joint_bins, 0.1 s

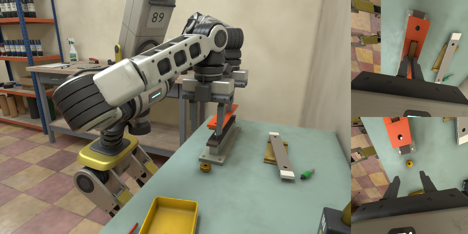R joints 127 57 -95 109 -61 108 -29, 358 -249 977, 0 0 -100, 100 -10 0, 53. L joints 147 -2 -123 82 -27 78 143, 379 -45 969, 0 0 -100, 100 -10 0, 11. Torso joints 225. Base. Camera 466 -777 1197, -32 89 -34, 94 33 -1

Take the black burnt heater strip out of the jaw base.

127 123 129 127 130 126 132 123 129 132 127 127 128 132 125 0 128 128 128 128
